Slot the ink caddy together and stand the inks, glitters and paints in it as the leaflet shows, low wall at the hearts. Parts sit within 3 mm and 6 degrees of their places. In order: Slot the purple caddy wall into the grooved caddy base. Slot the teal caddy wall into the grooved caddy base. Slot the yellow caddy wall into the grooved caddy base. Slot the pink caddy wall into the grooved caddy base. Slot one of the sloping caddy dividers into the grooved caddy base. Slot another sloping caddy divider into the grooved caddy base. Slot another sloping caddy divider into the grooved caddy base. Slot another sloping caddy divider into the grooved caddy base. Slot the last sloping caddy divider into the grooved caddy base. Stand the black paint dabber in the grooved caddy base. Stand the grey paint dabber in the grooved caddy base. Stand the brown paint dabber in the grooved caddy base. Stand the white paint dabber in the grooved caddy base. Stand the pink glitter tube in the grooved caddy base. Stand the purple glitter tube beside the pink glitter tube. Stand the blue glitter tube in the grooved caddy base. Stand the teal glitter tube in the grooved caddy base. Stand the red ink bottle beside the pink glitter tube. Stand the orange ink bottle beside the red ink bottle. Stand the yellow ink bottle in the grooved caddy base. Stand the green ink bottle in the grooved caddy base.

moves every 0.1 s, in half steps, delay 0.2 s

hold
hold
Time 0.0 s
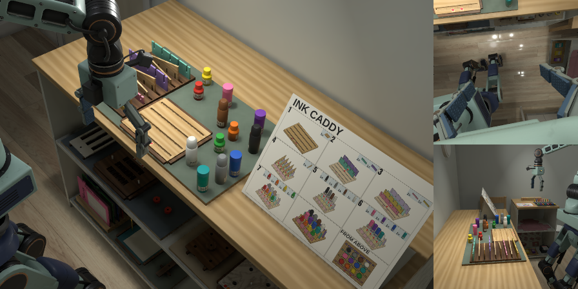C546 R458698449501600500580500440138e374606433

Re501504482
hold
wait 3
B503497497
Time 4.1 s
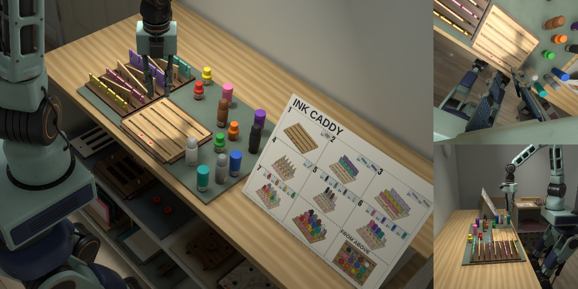C546 R473727528500600499599500511019e421607481

R482530600503470499500
R482530600503472499500
R481530602502472501500
R481530602502470501500
R482532600502472501500
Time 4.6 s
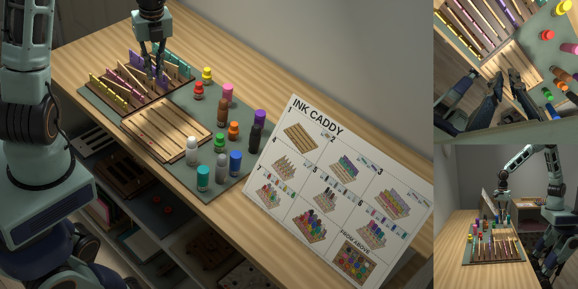C546 R467735556500600499593500538015e422616502

R481532602503472499500
R482534600503470499500e501554565
R483534596502472501500
R486534578502478501500
R491532557503486499500
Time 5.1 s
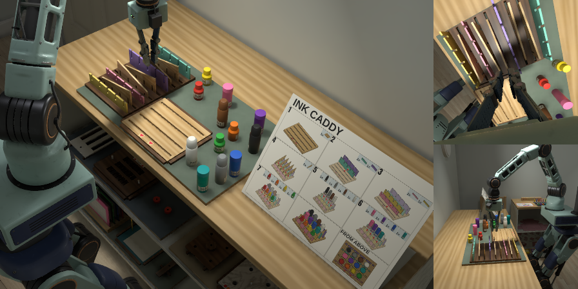C546 R461744584500600499578500562014e424631520

R496518528503494499500
R499506508
hold
hold
R497510503502500501500
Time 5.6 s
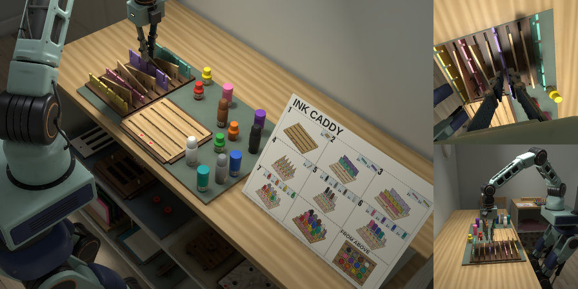C546 R460750594500600500573500569014e425637525

R493524506504498501500
R496534505
R500538500
R501532498
R500522500
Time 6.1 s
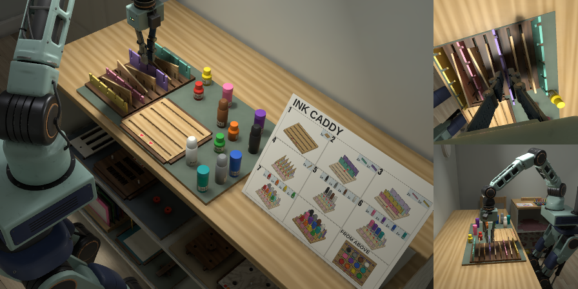C546 R459755595500600502572499569015e426640527

R500510500
R500504500
hold
R500500500500500500486
hold
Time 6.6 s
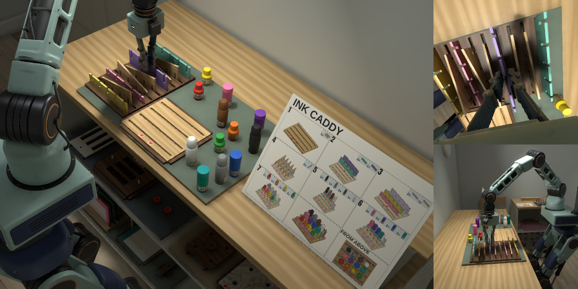C546 R459759595500600502572499569015e426641528

hold
hold
hold
hold
hold
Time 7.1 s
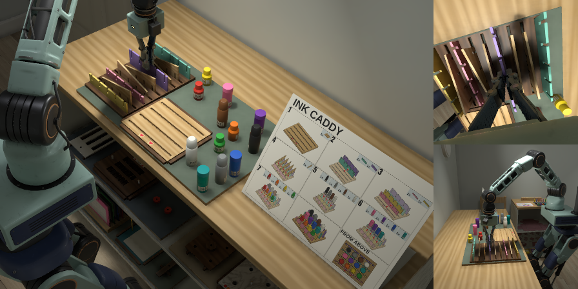C546 R459760594500600502572499569004e426641528

hold
R500474500
R501446496
R510424485
R518420468e496454460
R532434448e502452454
R543456431501500503500e512454451
